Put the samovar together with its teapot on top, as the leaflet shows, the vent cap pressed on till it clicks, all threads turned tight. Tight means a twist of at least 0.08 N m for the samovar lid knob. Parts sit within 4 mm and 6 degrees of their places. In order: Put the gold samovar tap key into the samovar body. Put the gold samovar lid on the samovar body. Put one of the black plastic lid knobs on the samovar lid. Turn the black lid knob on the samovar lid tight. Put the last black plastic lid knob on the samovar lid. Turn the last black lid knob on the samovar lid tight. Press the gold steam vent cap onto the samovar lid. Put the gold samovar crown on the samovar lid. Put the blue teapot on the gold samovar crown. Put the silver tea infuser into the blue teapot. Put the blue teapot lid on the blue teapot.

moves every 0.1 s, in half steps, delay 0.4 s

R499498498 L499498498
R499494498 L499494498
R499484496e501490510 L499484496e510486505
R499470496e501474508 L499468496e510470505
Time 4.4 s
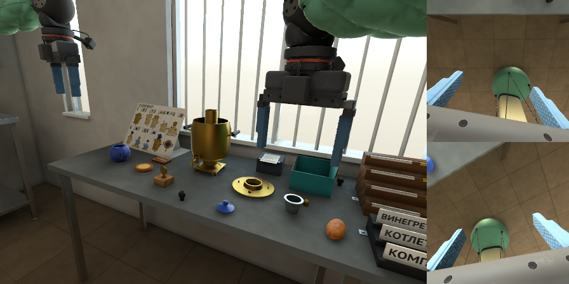C516 R529532335500600500577500436110e559494213 L394517404500600500577500436110e270480416

R499458496e501462510 L499456496e510458505
R499448496e501458510 L499448496e510454505
R499442498e500456513 L499444498e512452505
R499450498e500460513 L499450498e512458505
R499462498e501468510 L499460498e513464506
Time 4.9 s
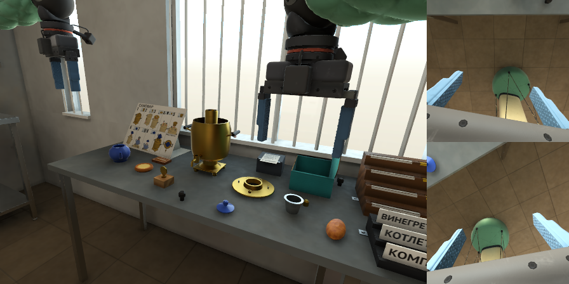C516 R529526335500600500577500436110e559488213 L394511404500600500577500436110e270475416

R499460498e501464510 L501460497e511460507
R499456498e501460510 L501456496e510456505
R499454498e501462510 L499454496e510458505
R499456496e501464510 L497456497e510460505
R499456496e501460510 L499454496e510456505
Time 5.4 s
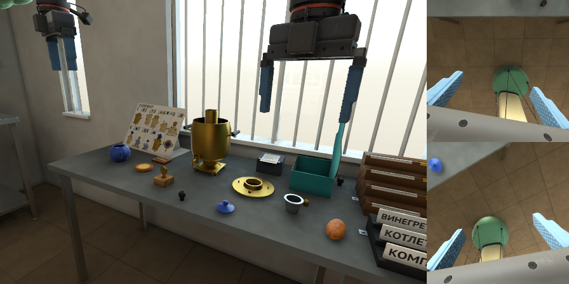C516 R528515335500600500577500436110e559479213 L394499404500600500577500436110e270465416

R499456498e501460510 L499454498e510456505
R499458498e501462510 L499458498e510458505
R499466498e501466510 L499466498e510460505
R499478496e501476508 L499478496e510472505
hold
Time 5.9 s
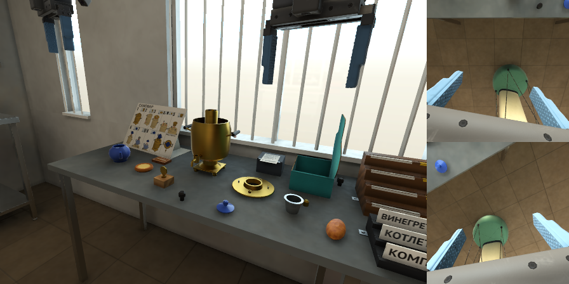C516 R528503335500600500577500436110e559467213 L394487404500600500577500436110e270454416

hold
hold
R499496498
hold
hold
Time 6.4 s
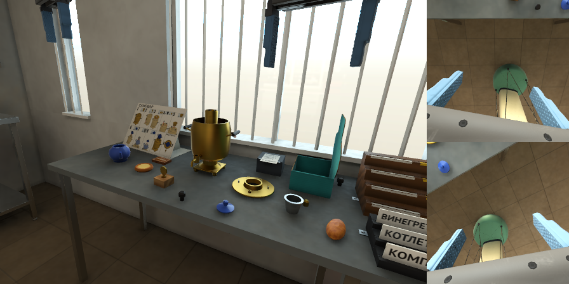C516 R528497335500600500577500436110e559459213 L394482404500600500577500436110e270446416

B502500501
B505501502
L502498499 B508502503
B511502504
B514502505
B517503505
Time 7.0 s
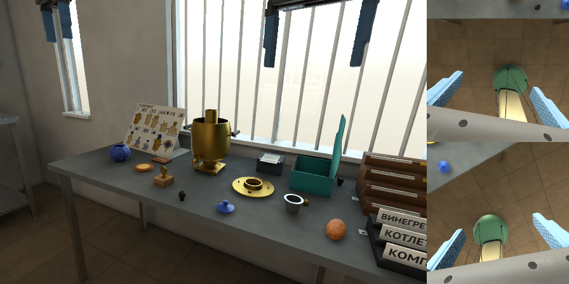C516 R528497336500600500577500436110e559459215 L394482404500600500577500436110e270446417

B519504506
R499496496 B522504508
B524504509
B526505509
B528505510
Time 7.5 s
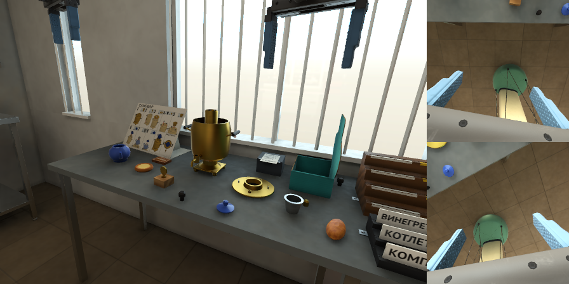C516 R531498344500600500578500437110e563459223 L395482411500600500578500437110e271446421

B530505511
B531506511
B533506511
B534506512
B534507512
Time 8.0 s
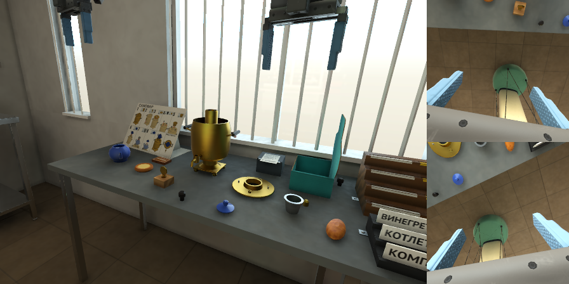C516 R534497364500600500580500440110e572459246 L397482425500600500580500440110e272446432

B536507513
B536506513
B536506512
B536507512
B537507513
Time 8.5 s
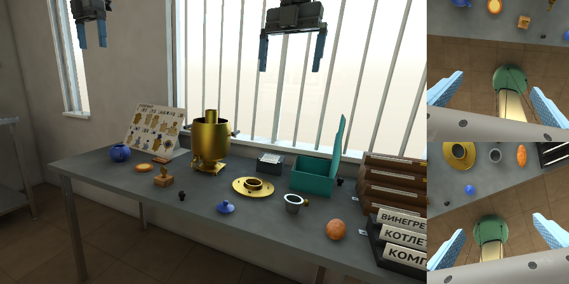C516 R538497388500600500583500444110e581459273 L397482443500600500583500444110e272446444

B535507513
B534507512
B534506512
B532506512
B530506511
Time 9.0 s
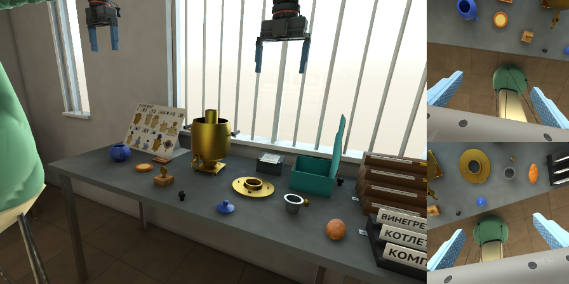C516 R541497414500600500585500448110e589459300 L398482462500600500585500448110e272446456

B529505510
B527504509
B525504509
B523504508
B520504507
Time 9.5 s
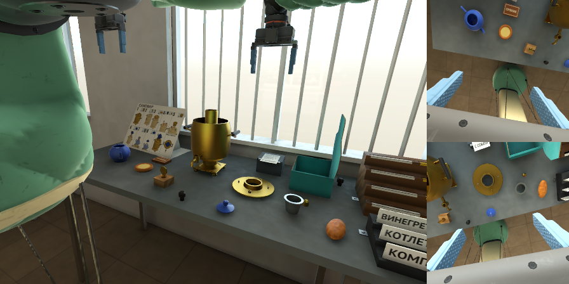C516 R541497435500600500587500451110e594459321 L397482478500600500587500451110e272446466

B517504506
B515503505
B512502504
B509501503
B506501502
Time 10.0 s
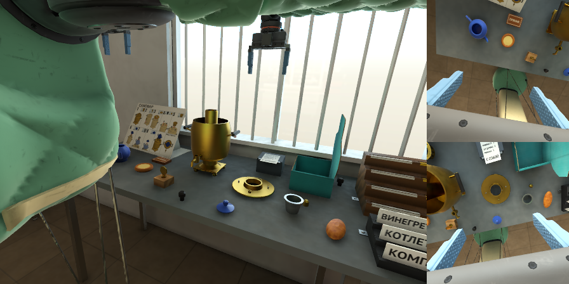C516 R542497453500600500589500454110e599459342 L396482491500600500589500454110e271446475

hold
hold
hold
E490509
E466530
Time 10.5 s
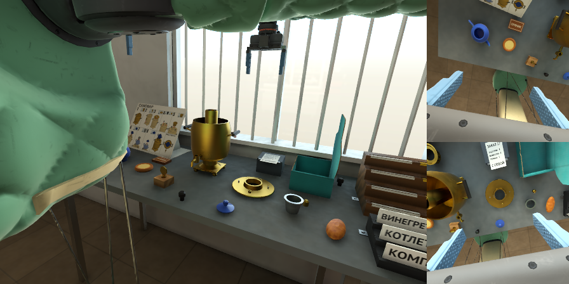C516 R542497460500600500589500455110e600459348 L395482496500600500590500455110e271446478

E437555
E421570
E425566
E450544
hold
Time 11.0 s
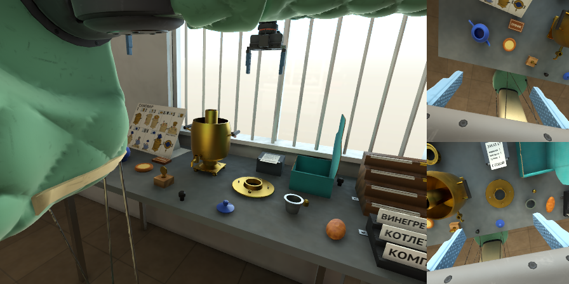C516 R542497460500600500590500455110e600459349 L395482495500600500590500455110e271446478

hold
hold
hold
hold
hold
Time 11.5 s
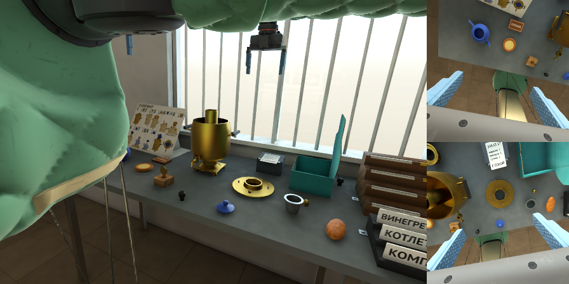C516 R542497460500600500589500455110e600459348 L395482496500600500590500455110e271446478

R500498496500500500460
R500498496500500500460
R499498498500500500460
R499496498500500500466
hold
hold
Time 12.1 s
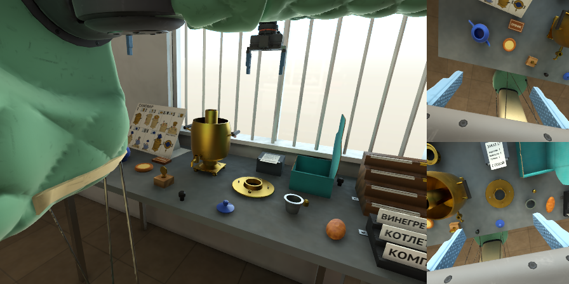C516 R542497460500600500589500455105e600459348 L395482496500600500590500455110e271446478

R501498497
hold
hold
hold
hold
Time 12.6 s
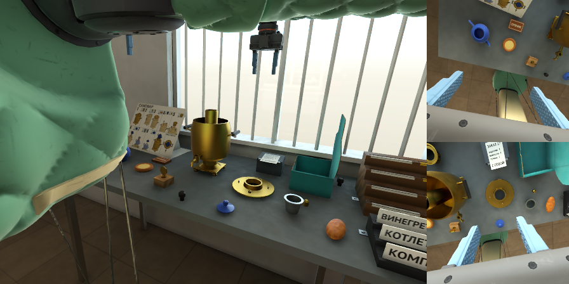C516 R542497460500600500589500455060e600459349 L395482496500600500590500455110e271446478

hold
R499496494
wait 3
R518492500 L509514491500500500460
R537486502 L520532486500500500460
R564484504500502500500 L531554478500500500460
R588484505500504500500 L539574471500500500460
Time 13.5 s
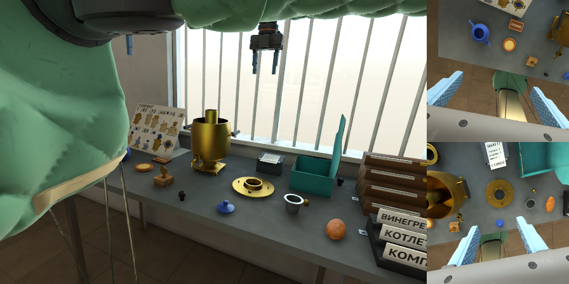C516 R542497460500600500589500455060e600459348 L395482496500600500590500455110e271446478

R604482506500512500500 L547590468500500500475e546510538
R613480506502520499500e502496486 L551596463e553512543
R614480506502526499500e501494488 L551596463504502498500e554518545
R614478504502530499500 L549600464505502497500e561522546
R614476504501534497500 L550600466509504496500e563528547
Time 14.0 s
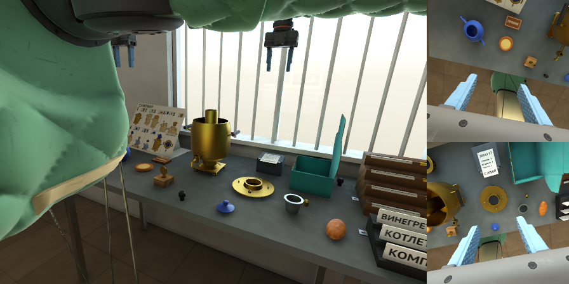C516 R558494461500600499588500453060e600459344 L403497491500600500590500456060e276448483

R613474506501534497500 L550600466510506493500e567532545
R612472509500534500500 L549600464512506492500e569534544
R612472509500534500500 L547600465512506492500e571542543
R610474510501530497500 L547598465512506492500e572546542
R608474511501526497500 L547598463513506491500
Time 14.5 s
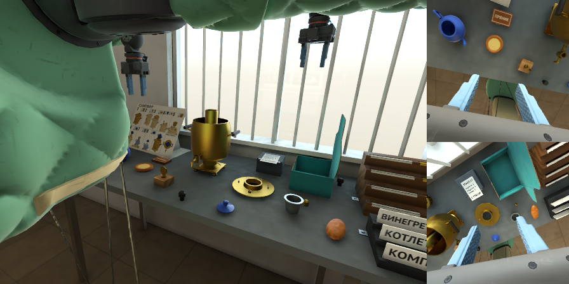C516 R590489463500600500572500431060e601458339 L417525482501600504588501453060e290452493

R601478510501518497500 L546598462513506491500
R589480509501510497500 L545596460512506492500e583568532
R568488506 L545598460510506493500
R543496505 L543598461508506494500e589574521
R517498503 L540594460e584572516
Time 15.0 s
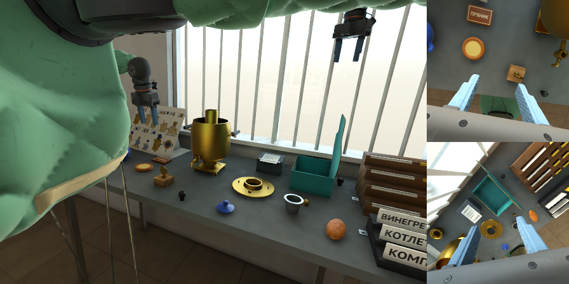C516 R622483465499600500550501414060e600456342 L431553472509598515586500448060e310463504

R500496500 L534582465e572568509
R495494498 L522566473502500499500e554556505
L512542483e532536502
L504520494e516516501
L499504498
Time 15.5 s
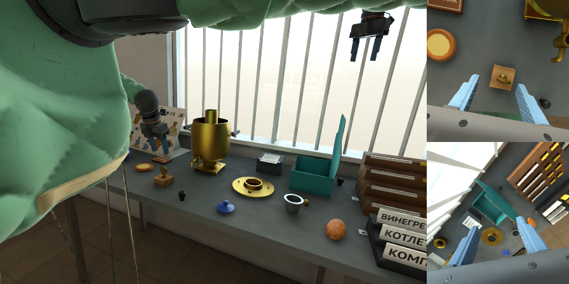C516 R636482467499600500548500412060e599455347 L444580461514597521583500445060e333482511

R497496499
hold
hold
hold
R494494501
R492494502 L495496498
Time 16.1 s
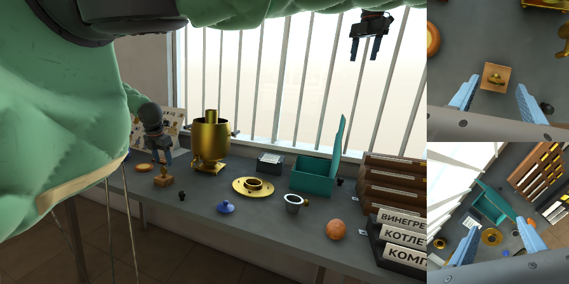C516 R636482467500600500548500412060e599455347 L447588458514597522583500445060e341491511

hold
hold
hold
R496496497 L497510499
L497524499
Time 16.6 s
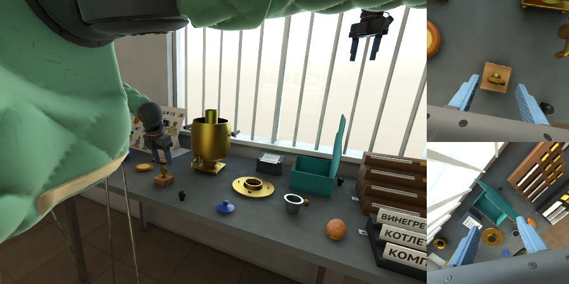C516 R635482467500600500548500412060e599455348 L446588458514597522583500445060e340491511

L498534501
L498538501501500497500e508520498
L498536501e508520498
L498528501
L497516499
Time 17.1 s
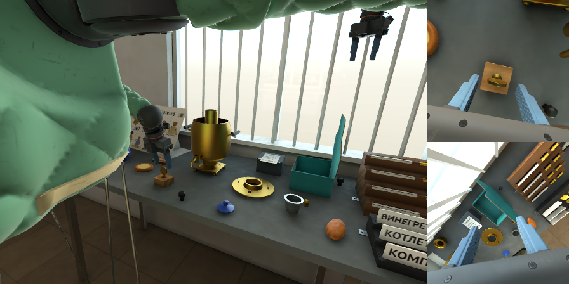C516 R635482467500600500548500412060e599455348 L446593458514597522583500445060e340494511

hold
hold
hold
L499498498500500500467
hold
